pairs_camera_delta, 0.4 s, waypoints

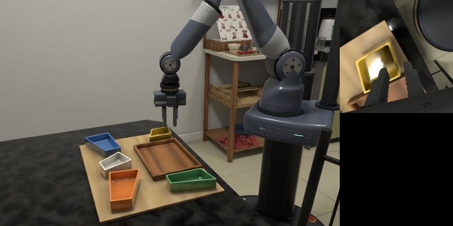R 0 37 1131, 0 94 34, 99 -6 14, 26. Base. Camera 1249, -1 -94 -35

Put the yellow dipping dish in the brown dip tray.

position x=-1 y=+19 z=+7 rotation rx=+0.0 ry=-0.1 rz=+0.0 | base forward=+0 left=+0 turn_left=+0.0
